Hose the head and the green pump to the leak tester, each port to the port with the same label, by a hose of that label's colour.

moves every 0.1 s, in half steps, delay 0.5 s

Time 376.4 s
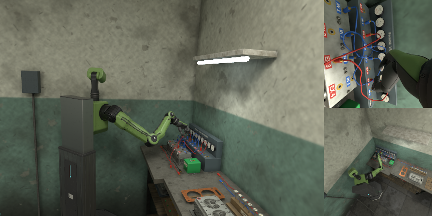C510 R555626673543576451571504570014t517526607i517568608m506543575r490540566e483623627

R453568424509530496500
R453578430506530504500
R449578432507532506500
R447576431507534506500
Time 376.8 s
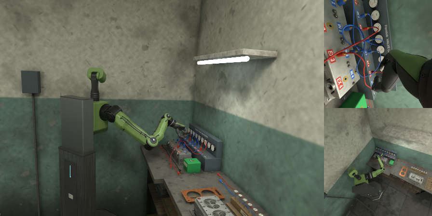C510 R547629660544576452581489557014t517526607i517568608m506543575r490540566e482624607

R448574433505536507500
R451580436503538512500
R457582446501536514500
R469570465501528514500
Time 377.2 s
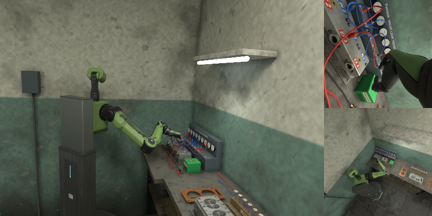C510 R537644645534578448591485538014t517526607i517568608m506543575r490540566e479622590

R483550485501516513500
R492528497499508509500
hold
R500502500
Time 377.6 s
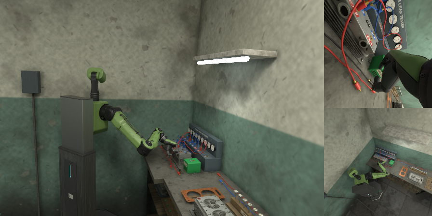C510 R526660632515581444599491513014t517526607i517568608m506543575r490540566e473625584

hold
hold
hold
R496522500503502503500
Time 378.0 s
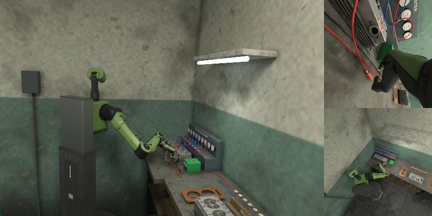C510 R523667630505582443600497505014t517526607i517568608m506543575r490540566e470629586

R491544499506504504500
R492544497506504504500
R495530498503502503500
R491514499
R486506501501500502500
R483502500
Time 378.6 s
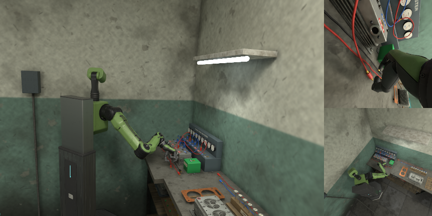C510 R523670630504583444600498505014t517526607i517568608m506543575r490540566e469631586

R483504500501500502500
R489506500
R496506500
R498504501
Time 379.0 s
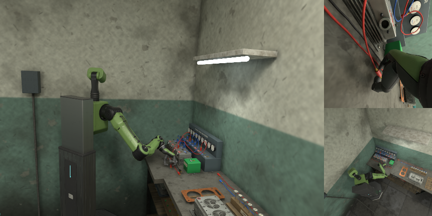C510 R521676629501584446600500503014t517526607i517568608m506543575r490540566e467632585

hold
hold
hold
hold
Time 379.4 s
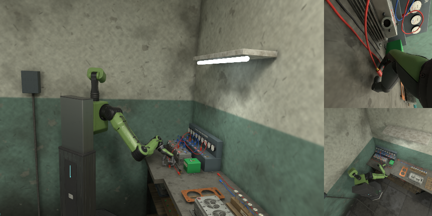C510 R518676629501584446600501503014t517526607i517568608m506543575r490540566e466633585

hold
R501500502500500500500
R500500504t500503500i501495500
R500500504t500504500
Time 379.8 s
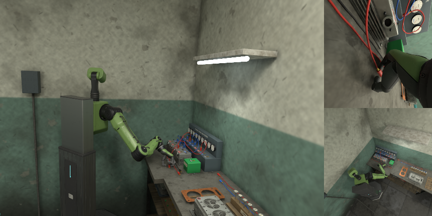C510 R518677629500584447600502503014t517526607i517568608m506543575r490540566e466633585

Rt500504500i501495500
R500500500500500500500t500503500i500495500
Ri500495500
Rt500502500i500495500
Rt500503500i501495500
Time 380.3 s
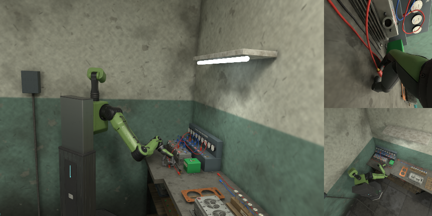C510 R518677630500585447600502503011t517528607i518565608m506543575r490540566e466633585

Rt500500499i500499499
Rt501509495i502491494m500500498r500500499
Rt503518489i504483488m500500497r500500497
Rt503520489i504482488m500500497
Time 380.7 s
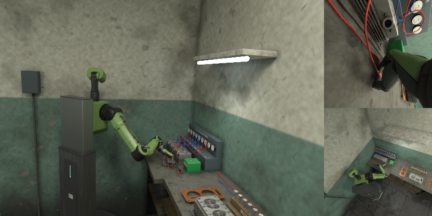C510 R518677630500585447600502503005t517532607i518559608m506543575r490540566e466633585

Rt502515492i503485491m500500497r500500497
Rt500511494i502489494m500500497r500500497
Rt500512493i502488493m500500497
Ri502489493m500500497r500500497
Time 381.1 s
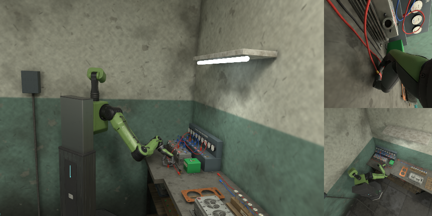C510 R518677630500585447600502503003t518533606i519557608m506543573r490540565e466633585

R500500500t501511494i502489494m500500497
R500492500m500500497r500501497
R501482502499500496500m500500497
R501460504504498488500
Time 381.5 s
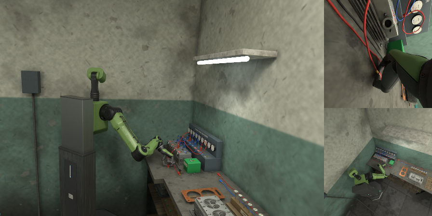C510 R518677630500585447600502503002t518533607i518557608m507544569r490540561e466633585

R504440509509496479500m500501498r500501499
R505420524522496470500
R504414537535500464500
R501422547544504465500r500501499
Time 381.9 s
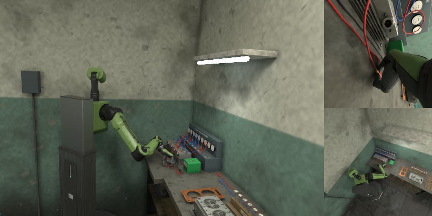C510 R518676630500585447600502503002t518533607i518557608m507544566r490541558e466633585

R499438552549504472500
R496452555552506479500
R495460558554506485500
R493464563558506490500
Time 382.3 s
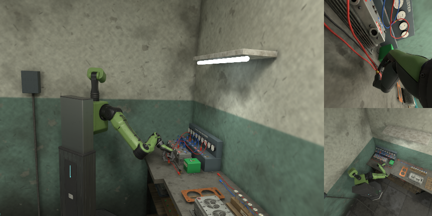C510 R520663634516589456599484504003t518533607i518557608m507545563r490542557e472624580

R491468570560504494500
R487472581562502499500
R485474592564498505500
R485476603565494507500t501512493i503488493
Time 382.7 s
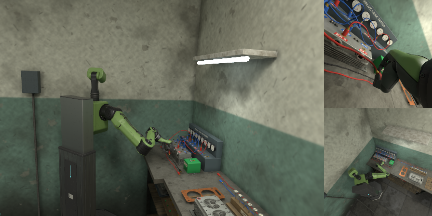C510 R520651645532594488594467492003t518533607i518557608m507545563r490543556e475619579

R488478612564490509500t501515491i503486491
R493478619558486510500t502517490i501484489
R501480622552484507500t503518489i499482487
R514482621545486506500t504520487i503479484
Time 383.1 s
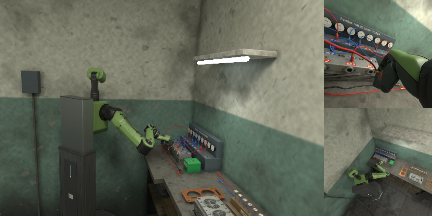C510 R518644662535590527593471476003t518533607i518557608m507545563r490543556e474624583

R524486622538486504500t504522485i505478482
R540492622531488503500
R549504618524490501500
R555526612516492502500
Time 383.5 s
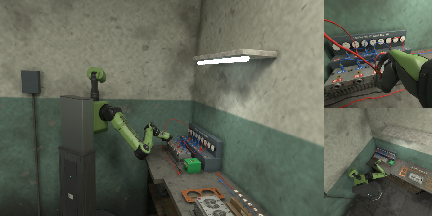C510 R516639687526572564596488474001t516535606i519557608m507545563r490543556e467637596

R553546597509492501500
R538552563504494500500
R519548527
R509532505498498501500
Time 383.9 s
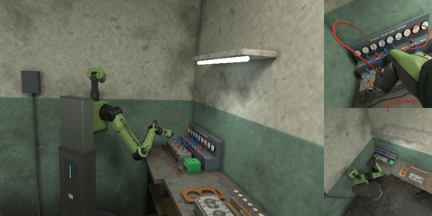C510 R521636712517553583598497481001t517535605i519557608m507545563r490543556e462645619

R504516499t503517489i504480485m500501499
Rt503513492i503484489m500501498r500501498
Rt502509495i502487492m500501498
Rt502507496i502489493m500500499r500500499
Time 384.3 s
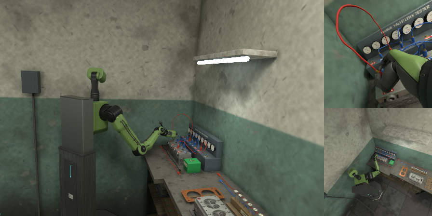C510 R530644730513548587599500486001t517536605i519557608m507545563r490543556e460645632

Rr500500501
hold
hold
Rt502509495m500500501
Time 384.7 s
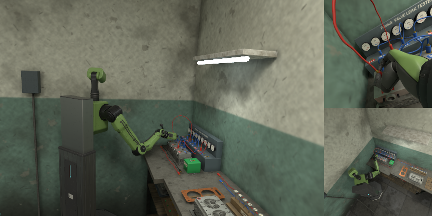C510 R530647730512548587599500486001t518535605i519558608m507546562r490544555e460645632

hold
hold
hold
hold
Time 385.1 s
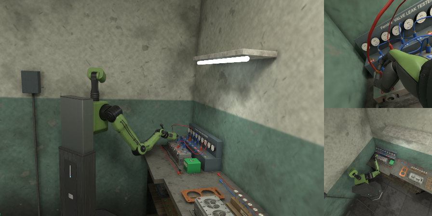C510 R530647730512548587599500486002t518534606i521557608m507546561r490544555e460645632

hold
hold
hold
R497504499513498499500
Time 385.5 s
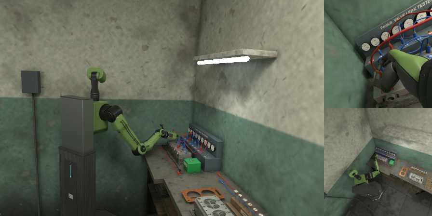C510 R531647730512549587599500486002t518534606i521557608m507546562r490544555e460645632

R495506498523496497500
R493510494529494497500t503510495i501487491
R494508496526494496500t503509496i500488492
R497510497516496498500i501489493
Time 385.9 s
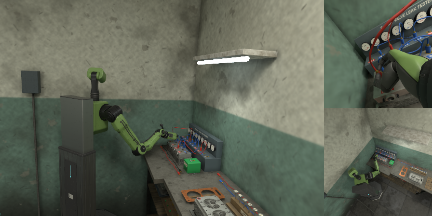C510 R531647730512549587599500486002t518534606i521557608m507546562r490544555e460645632

R498506501506498500500
R500506500
hold
R500504500
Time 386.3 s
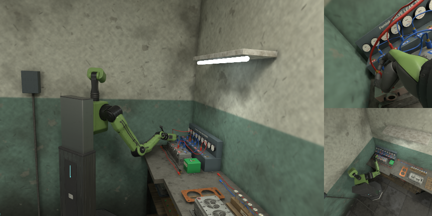C510 R530648730510535593599500489002t519534606i518557608m507546562r490544555e458647627

Rt500510495
R498502501
hold
hold
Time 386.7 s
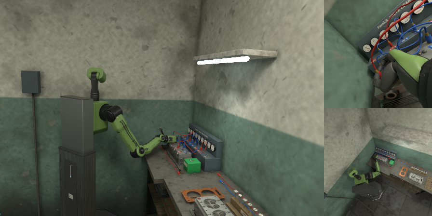C510 R529649729509530595600500490002t520534606i518557607m507546562r490544555e458647627

R500502500
Rt499511494i502489493
Rt500514492i503486491
Rt500516490i504484489
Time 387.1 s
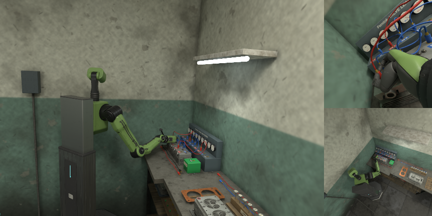C510 R529649729509530595600500490002t520534606i518557607m507546562r490544555e458647627

Rt501520488i505481486
R500498500t501522486i505479484
R500494500t501523485i505478483
R504492499t500521486i505480485
R506492498t500517489i504483488
Rt499513493i503487492m500500499r500500499
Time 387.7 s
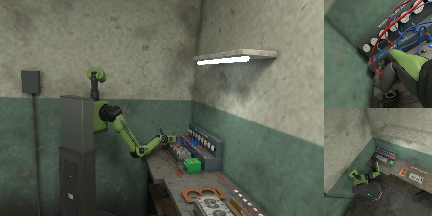C510 R529649729509530595600500490002t520534606i519557607m507546562r490544555e458647627

Rt498509495i502490494
R500500500500500500500
Rm500500501r500500501
hold
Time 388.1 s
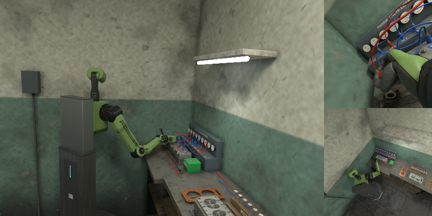C510 R530649729510530595600500490002t520534606i519557607m507546562r490544555e458647627

hold
hold
hold
R501500497
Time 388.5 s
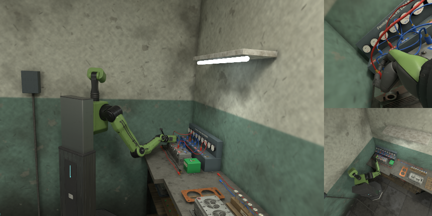C510 R530648729510530595599500490002t519534606i518557608m507546561r490544554e458647627

R500500494
R500502496
R499504498
R500504500
R500504500
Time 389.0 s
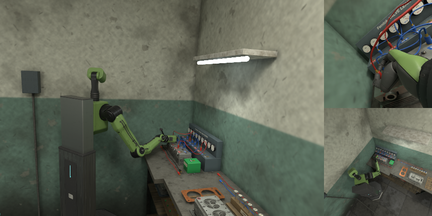C510 R530648729510530595599500490002t519534606i518557608m507546562r490544555e458647626

R500504500
R498504501
R498504501
Rt499510494i503488492r500499500
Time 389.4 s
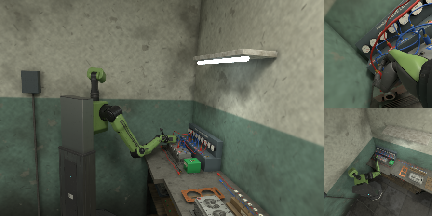C510 R530649728510530595599500490002t519534606i518557608m507546562r490544555e458647626

Rt499513492i503485490
Rt500516491i504483489
Rt500518489i504481487
Rt500520487i504480485
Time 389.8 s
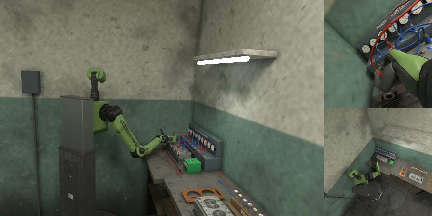C510 R530649728510530595600500490002t519534606i518557608m507546562r490544555e458647626

Rt501523485i505478482
R502500499t501522485
R502494499t501522486
R501490504
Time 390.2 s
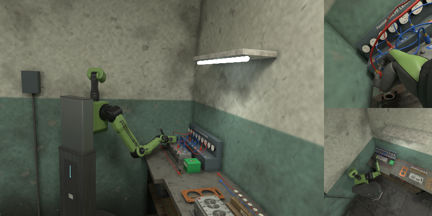C510 R530649728510530595600500490002t519534606i519557608m507546562r490543555e458647626

R502488506t501518489i504480485
Rt500513492i503484489m500500499r500501499
R501498502t500509495i502488492
Rt500508496i502489493
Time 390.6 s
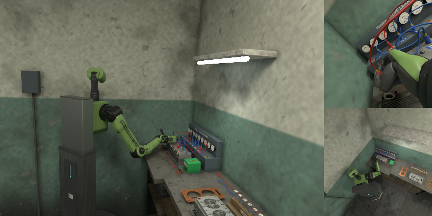C510 R530649728510530595599500490001t518535605i519557608m507546562r490543555e458647626

hold
hold
hold
hold
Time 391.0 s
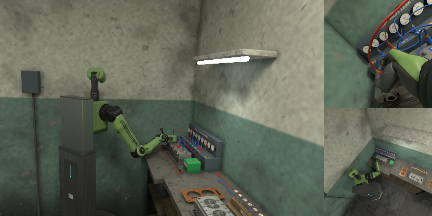C510 R530648729510530595599500490001t517535605i520557608m507546562r490544555e459647627

R500500506493502503500t502508496m500500501r500499501
R500502511483504507500
R499504513480506508500
R498506512481504507500
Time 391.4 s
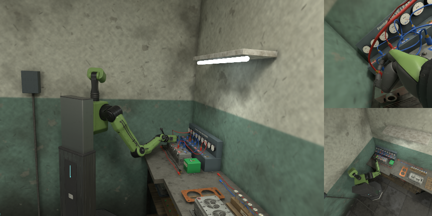C510 R530648729510530595599500490002t517535606i520557608m507546561r490544555e459647627

R498506507489502504500
R499508503
R500508500498500501500
R499508498
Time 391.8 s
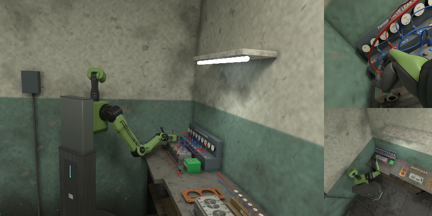C510 R530649731511539592599502487002t517534606i520557608m507546562r490543555e459646630

Rt502511495i501486491
Rt502514493i502484489
Rt502516491i502482487
Rt503518489i503480485
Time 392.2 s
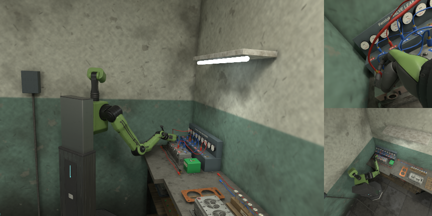C510 R530650731511543590599503486002t517534606i520557608m507546562r490543555e459645633

R500506500t503521487i505479483
Rt502517490i504482486r500501500
Rt501513494i503485490m500500499r500501499
Rt501513493
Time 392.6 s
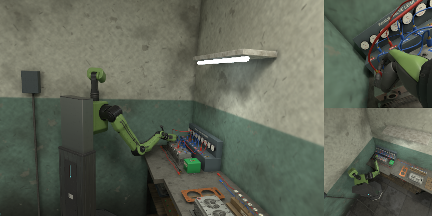C510 R530650731511543589599503486002t518534606i519557608m507546562r490543555e459646633

Rt502516491i504482487m500499500
Rt502518489i505480485r500499501
Rt503522487i506478482m500500501
R499502496i505478482
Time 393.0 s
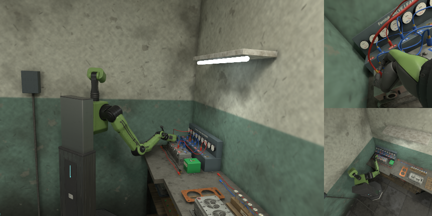C510 R530650731511544589599503486002t518535605i518557608m507546562r490544555e459646633

R497502493
R496502491
R496502491
R495502493
R496502495
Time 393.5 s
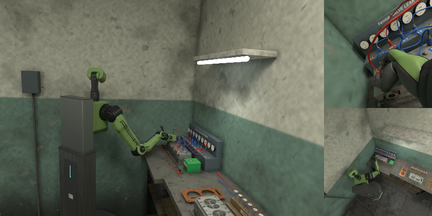C510 R530650731511543589599503486001t518535605i519557608m507545562r490543556e459646632

hold
hold
hold
hold
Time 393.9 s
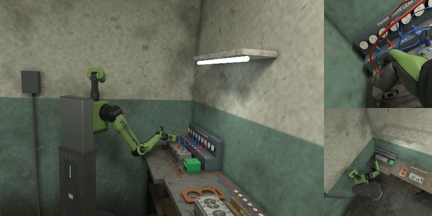C510 R530650730511543589599503486001t518535606i519557608m507545563r490543556e459646631

hold
R499504496492502501500
R499508496486500501500
R496510495486498497500
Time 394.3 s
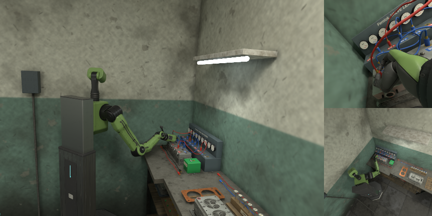C510 R530650730511543589599503486001t518535606i519557608m507545563r490543556e459646631

R497512493493494492500
R496512491497498499500
R499512492498504507500
R499508496498502505500
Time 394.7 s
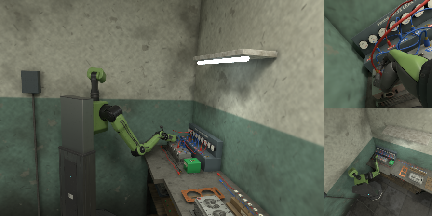C510 R530651730511547588599503486001t518535606i519557608m507545563r490543556e459646632

R497508499497498499500t502521487i505477480
hold
R499506498
hold
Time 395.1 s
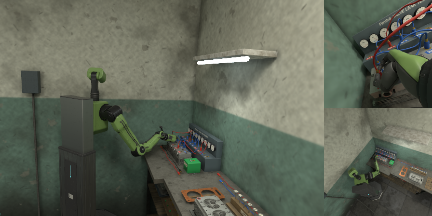C510 R529652729511549586599501487002t519535606i519557608m507545563r490543556e459646631

hold
R499506498500500500500
hold
Rt502518491i504480484
